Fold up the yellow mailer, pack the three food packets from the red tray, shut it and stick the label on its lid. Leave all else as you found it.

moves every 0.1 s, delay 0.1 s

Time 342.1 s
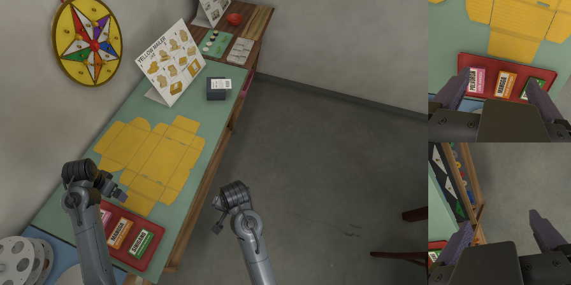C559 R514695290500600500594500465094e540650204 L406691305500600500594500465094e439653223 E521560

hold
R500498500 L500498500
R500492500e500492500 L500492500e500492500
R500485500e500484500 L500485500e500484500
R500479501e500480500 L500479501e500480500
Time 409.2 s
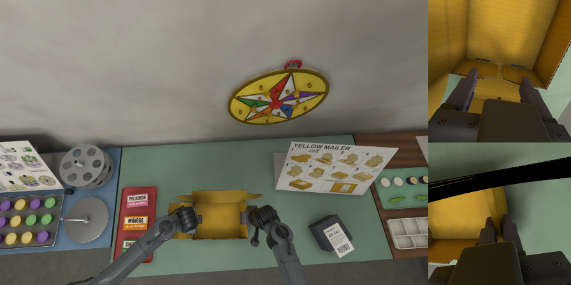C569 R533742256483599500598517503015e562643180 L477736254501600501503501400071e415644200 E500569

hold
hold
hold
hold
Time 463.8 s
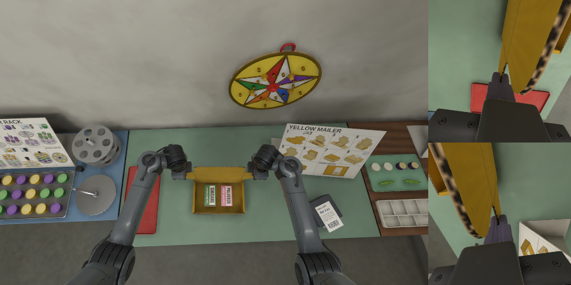C568 R543720302500600497501503600002e564651221 L466720302500600497501497400002e434650227 E500569

R499501490502517500500 L501500490502483500500
R498500491502518500500 L502500490502482500500
R498500491502518500500 L502500491502482500500
R498501491502518501500 L503500491502482500500
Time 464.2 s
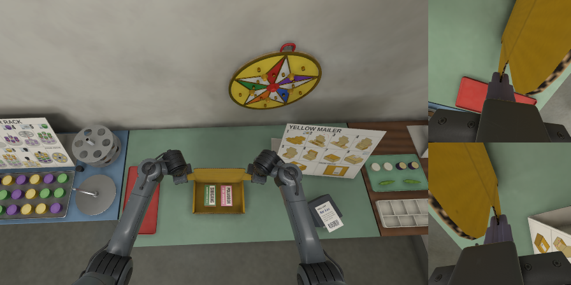C569 R542720298500600501526499596002e565651214 L466721298500600501527501404002e432651220 E500569

R497501492502517501500 L503500492502483500500
R497501492502517501500 L503501492502483499500
R496501492501518501500 L504501492502482499500
R496501492501518501500 L505501492501482499500
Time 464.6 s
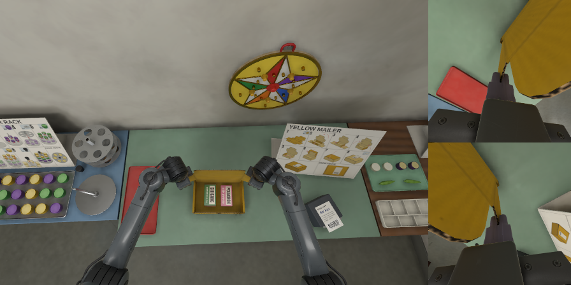C569 R541721294500600504551497586002e566651208 L467721294500600504551503414002e430651214 E500569

R495501492502518501500 L505501493501483499500
R495501492502518501500 L505501493502483499500
R494501493502517501500 L505501493502483499500
R494501494502517502500 L505501493502483499500
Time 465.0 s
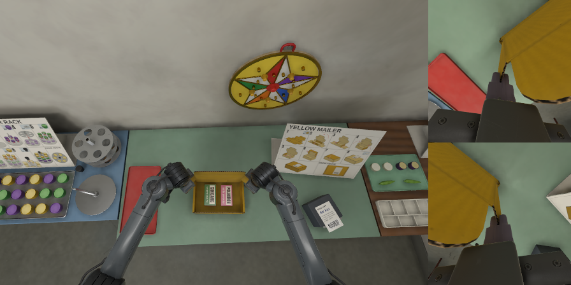C568 R539721291500600507573495569002e569651204 L469721291500600507572505431002e428651210 E500569

R494501494502517502500 L506501494502483499500
R494501494502517502500 L506501494502483498500
R494502494502517502500 L507501495501483498500
R493502495502518502500 L507501495502483498500
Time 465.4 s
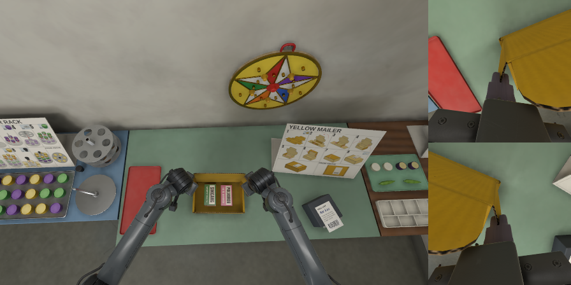C568 R537721288500600509586495550002e570651201 L471722289500600510586505450002e426651208 E500569

R493502496502518502500 L507501496502482498500
R493501496502517502500 L506501496502483498500
R493501496502517503500 L507501497502483498500
R493502497502517503500 L507501497502483497500
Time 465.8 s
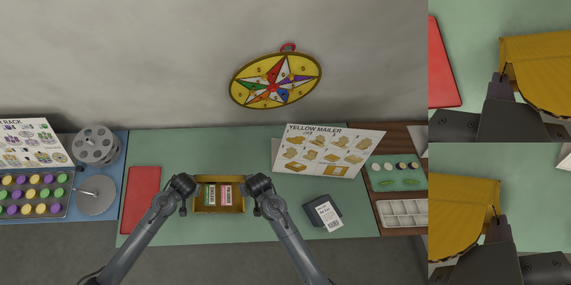C569 R534722286500599513598497522002e571650198 L475722286500599513597503477002e424651206 E500569

R493502497502517503500 L507501497501483497500
R493502497503516503500 L507502497503484497500
R495506492509511502500 L505505493509489498500
R497510487515505501500 L502509487515495499500
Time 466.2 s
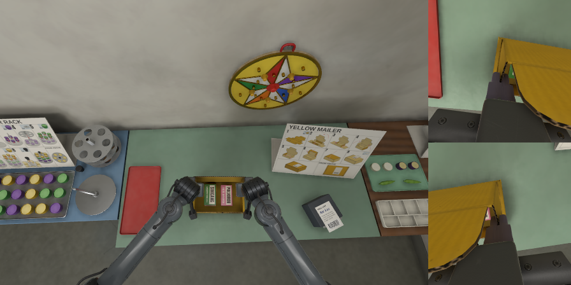C568 R530723285500598518600500497002e574650196 L478723285500598518600500502002e420650206 E500569

R499513484517501501500 L501512484517499499500
R499514485518500501500 L501513485517500499500
R500515486518500500500 L500515487517500500500
R500516487517500500500 L500515487517500500500
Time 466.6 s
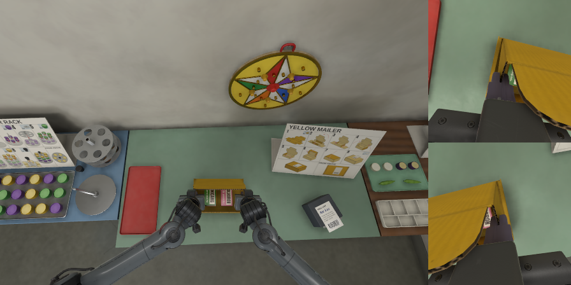C568 R530728279500590544600503495002e586646193 L478728279500590544600498504002e408647212 E500569

R500516489517500500500 L499516488517500500500
R500517490518500500500 L500517490518500500500
R500518491518499499500 L499518491518500501500
R501518492517499499500 L499518492517500501500
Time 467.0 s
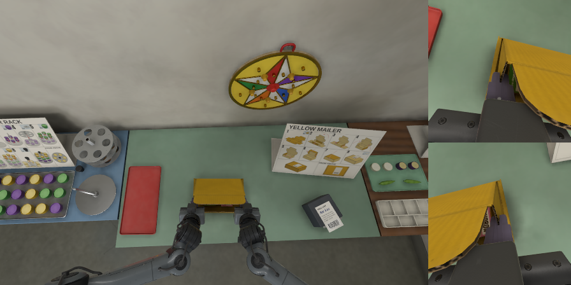C568 R530735274500574567600503496002e582646189 L478736275501574567600497503002e414649209 E500569

R501519493517499499500 L499518493517501501500
R501517494516499498500 L499517494516501502500
R501511496509499499500 L499510496510500501500
R500504499
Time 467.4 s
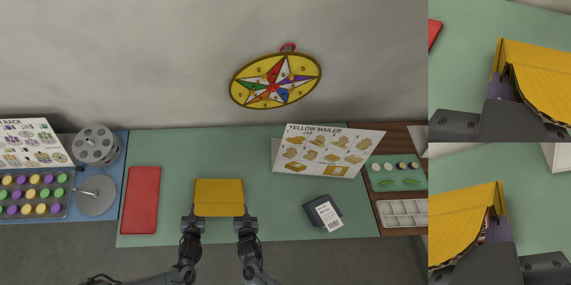C568 R531742271500555584600501499002e573649189 L478743272501555584600499500002e428651205 E500569

R500501501500500500500
hold
hold
R500501500500500500514 L500500500500500500514
hold
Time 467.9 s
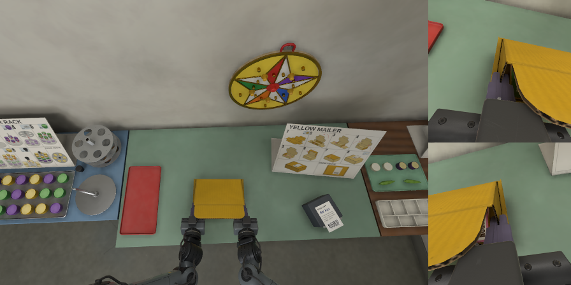C568 R531743272500554584600501499002e573649189 L478743272501554584600499500002e428651205 E500569

hold
hold
hold
hold
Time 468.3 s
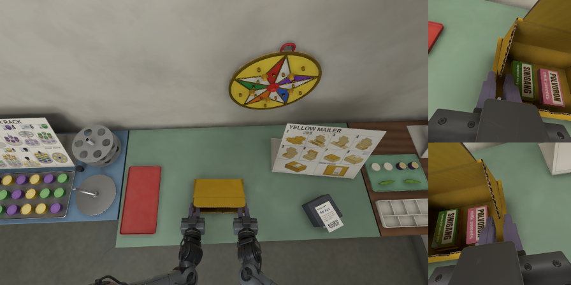C568 R531743272500554584600501499016e572649189 L477743272501554584600499500016e428651205 E500569

R500498499 L500499498
R500493491 L499494490
R501488482 L499488482e488498494
R505483479e519492487 L495483480
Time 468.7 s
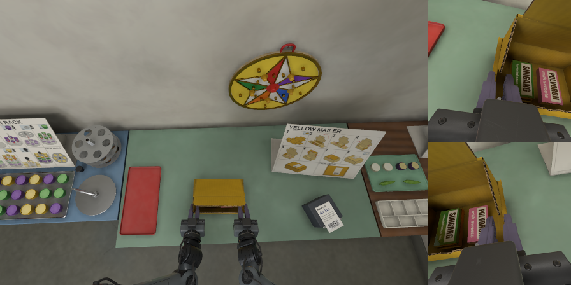C569 R531739266500554584600501499016e576646185 L478739266500554584600499501016e426650202 E500569

R510478484 L490478485
R519472490 L481472490
R526467493 L474468493e459488488
R530466496 L470465495e459484482
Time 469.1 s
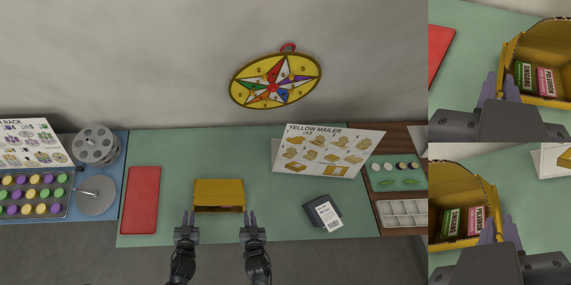C568 R538728262500555584600501499016e589642180 L469728262501555584600499500016e410647200 E500569

R531465497 L470464497e460481483
R530464497 L469464498e462479484
R528467498 L471467499e467480485
R517480499 L482479499
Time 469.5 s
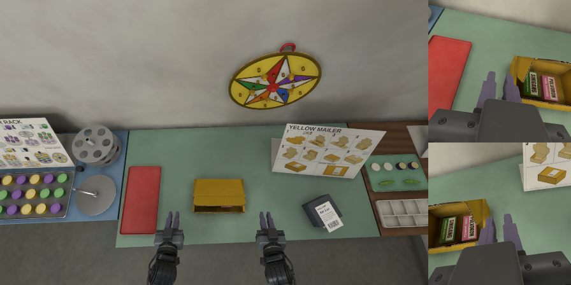C568 R552713260500555584600501499016e606631178 L456713261501555584600499500016e394638193 E500569

R506494501
hold
R500500500
hold
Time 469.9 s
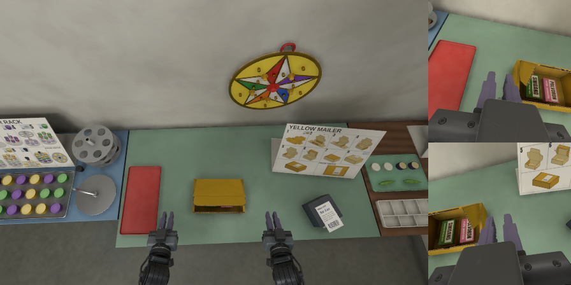C569 R555715255499554584600501500016e610634173 L457715254500554584600499501016e395641185 E500569

hold
R500502500 L500502500
R500508500e500508501 L500508500e500508500
R500516501e501516501 L500516500e500517500
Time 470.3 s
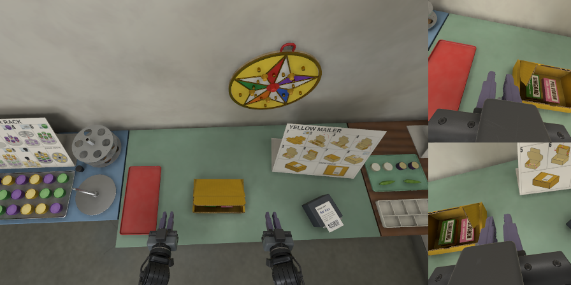C569 R555717255499554584600501500016e610636173 L457717254500554584600499501016e395643185 E500569

R500522500e500521500 L500522500e501521500
R500526500e498522500 L500526500e502522500
R500525500e498522500 L500524500e502522500
R500521500e500521500 L500521501e500521500
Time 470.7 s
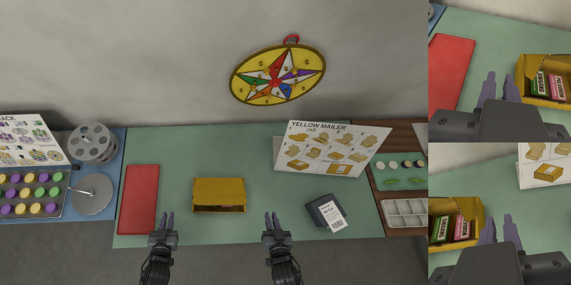C570 R558715255501554584600501499016e612633172 L460715255501554584600499500016e398640187 E500569

R500520500e501520500 L501520500e500520500
R500519500e501519500 L500519500e500520500
R500517500e502519500 L500516500e499519500
R500511500e503516499 L500511500e497517500
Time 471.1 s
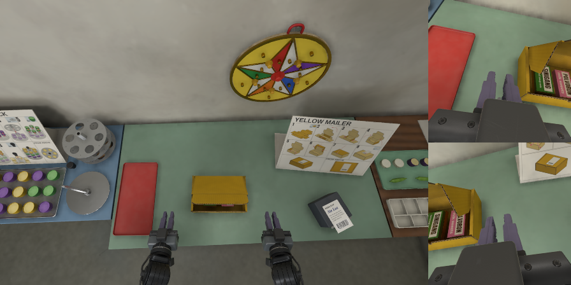C568 R556712259500554584600501499016e610631177 L458712259500554584600499501016e396637190 E500569

R500504500
hold
hold
hold
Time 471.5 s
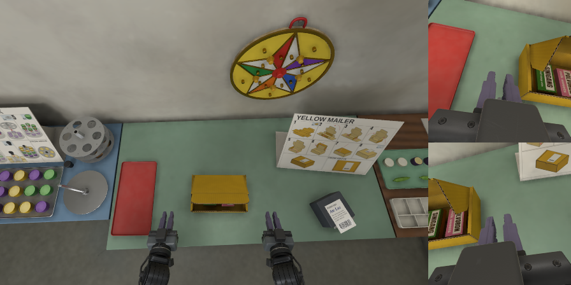C569 R552709257501554584600501498016e606628174 L454709257501554584600499500016e390635189 E500569

L500501500
R499499500500498499503 L500501502499503502497
R496493501502492496500 L502501509496512509500
R493487502504486493504 L502501516493520515500
R491485502504484492500 L503501519492523516500
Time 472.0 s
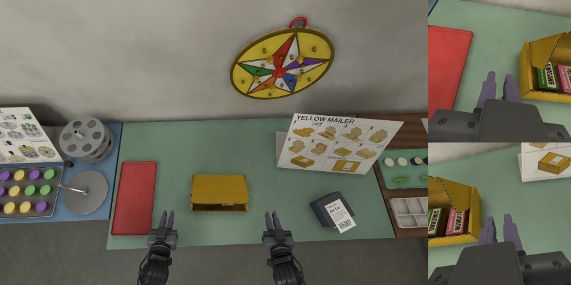C569 R550707257496553585600497507016e610626176 L454710260506558581599508488016e386633194 E500569

R491485501504483493506 L503502517491524516500
R492486501504483493500 L502502516491525517497
R492486501505484492500 L502502517492524517495
R491485501505484492500 L501502517492524517500
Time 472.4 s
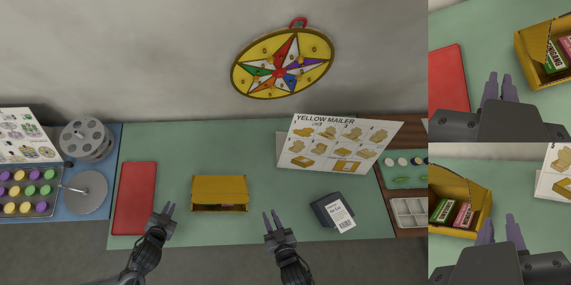C569 R547701257480549585594484531023e617621180 L455710268516570569583528451006e377627205 E500569

R492486500504483492504 L501502516492524516500e487485530
R492486501504483492500 L501502516492524516500
R492486501505484492500 L501502516491524517500
R492486500505484493500 L500502516491524517500
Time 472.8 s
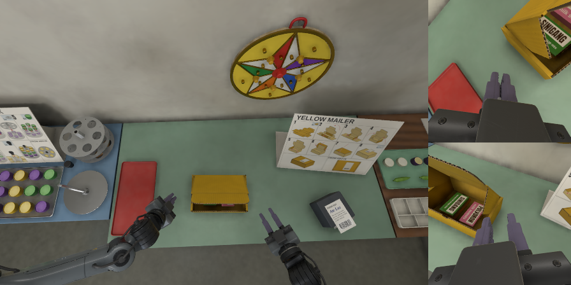C569 R543694258465547581580470552027e625615186 L456711275519582553550538423006e373621218 E500569

R492486500504483493504 L500501518491523516494
R493486500504484492500 L502502522490522514500
R493487500504485493500 L504503526489521512500
R492487499504484493500 L508505534486515505500
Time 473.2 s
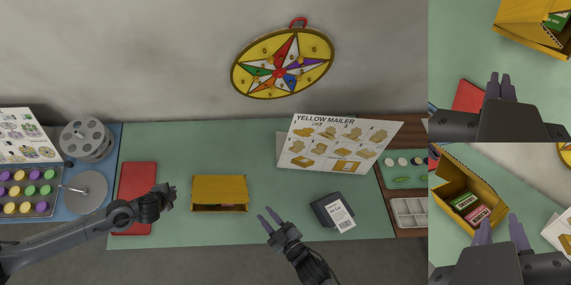C569 R539688258451546574561458567031e631608191 L456712284514592536511535407006e378622230 E500569

R493486500504484492504 L514506541484508498500
R493487500504484492500 L517506544483504494500
R492487499504483493500 L520505541483501493500
R492487499504483492500 L530504532486500493500
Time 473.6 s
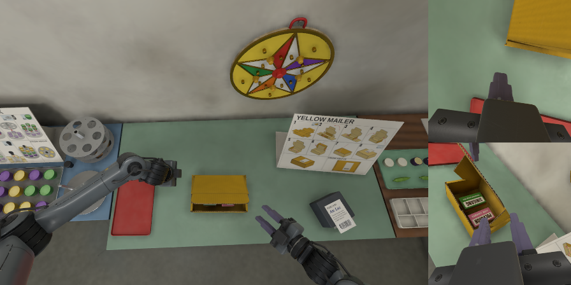C569 R536682257440549564538447576035e635601197 L462715302520597512499513401000e395626248 E500569

R492487499504484492505 L541503521490500495500
R489489499504484492500 L547503508495501498500
R484491501504484493500 L549502500
R478496504503488495500 L549502496
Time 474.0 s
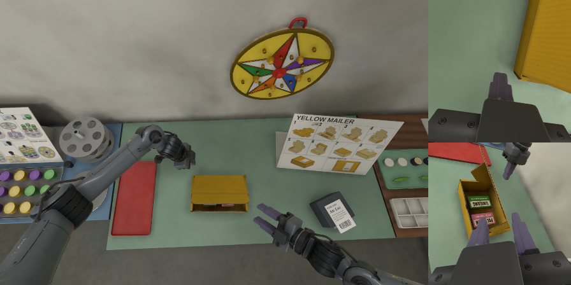C569 R531677257432553551511439579040e637597202 L480716309526597500499500400000e414628259 E500569

R473503507502492497500 L550502496500499500500
R471507508 L550502496
R474509508 L546501496
R484506504 L528500498
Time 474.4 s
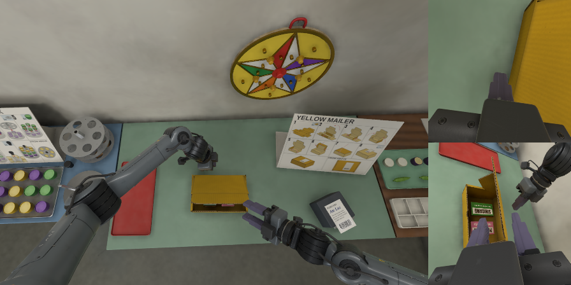C569 R520678260429554545501437577040e632608204 L502717307526597500499500400000e431629261 E500569

L509500499
hold
R500500500
R499500501500500500490 L500502499
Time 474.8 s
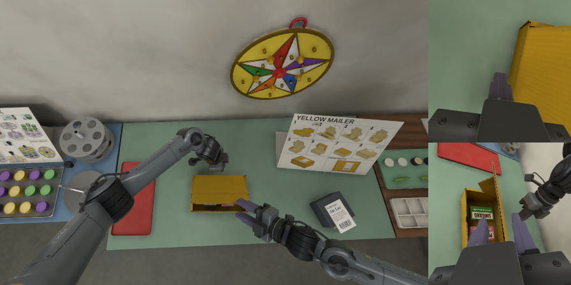C569 R517679261429554545501437578040e631610204 L507717307526597500500500400000e433629262 E500569

R496503504 L500509493
R492507506e494510506 L501517487
R489508507 L500519487
R490508508 L500516492
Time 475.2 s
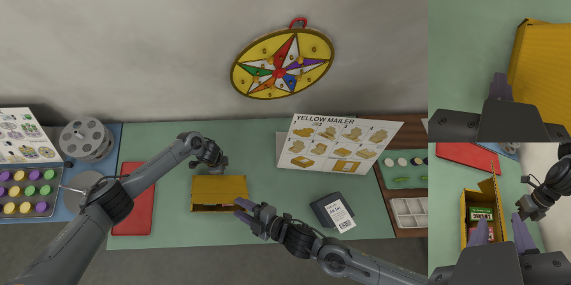C569 R515681262429554545501437578040e629612205 L507721304526597500500500400000e432630260 E500569

R490508508 L500512496
R491507508 L500511498
R494504504 L500507499
hold
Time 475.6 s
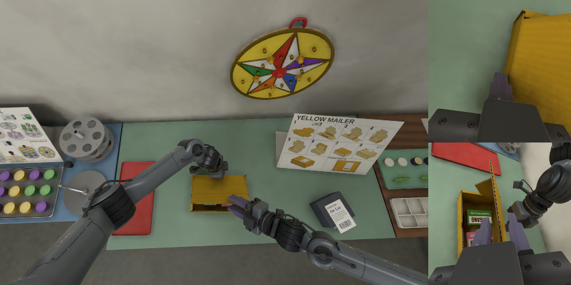C569 R510684266429554545501437578030e625618207 L507727301526597500500500400000e434632258 E500569

hold
R500500500500500500470
hold
hold
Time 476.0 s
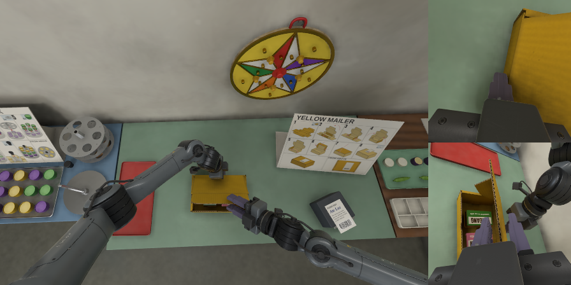C569 R510685266429554545501437578030e625618207 L507727301526597500500500400000e434632258 E500569

hold
hold
hold
R500500499502500500500
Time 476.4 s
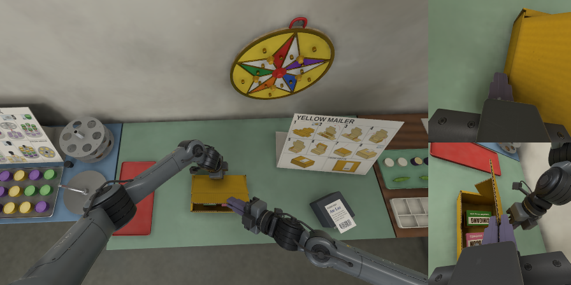C569 R510685266429554545501437577006e625618207 L507727301526597500500500400000e434632258 E500569

R500503497508500500500
R500506494515500500500
R500508493519500500500
R500508494519501499500
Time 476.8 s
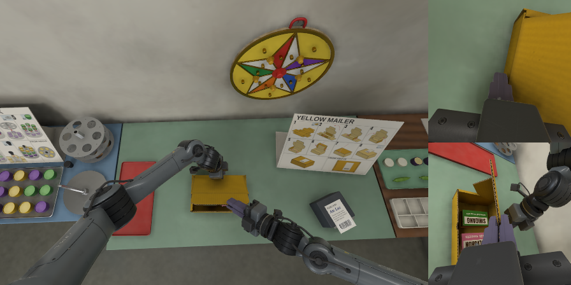C569 R510686265429547553501426567006e623621202 L507727301526597500500500400000e434632258 E500569

R500509495519501499500
R501509496520501500500
R501509496520500500500
R500509497520500500500
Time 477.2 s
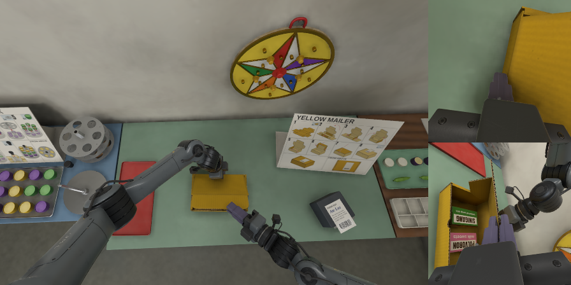C569 R510690262430530564500410543006e618626197 L507727301526597500500500400000e434632258 E500569

R500509498520501501500
R500509500520501501500
R500510500519501500500
R500510501519500500500
